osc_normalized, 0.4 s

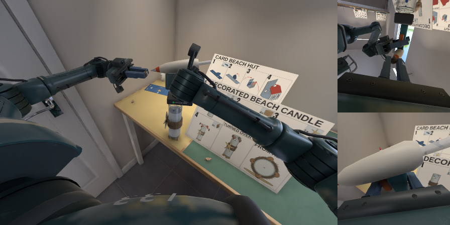R 529 184 314, 84 32 -44, 37 -93 1, 56. L 469 316 336, 8 -99 9, 99 9 11, 15. Base. Camera 104 36 567, 65 32 -69, 44 -90 0

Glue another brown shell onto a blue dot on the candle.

[-0.003, -0.002, 0.000, 0.000, 0.000, 0.000, 0.07, -0.004, -0.016, 0.047, -0.051, -0.008, 0.000, 0.80, 0.000, 0.000, 0.000]
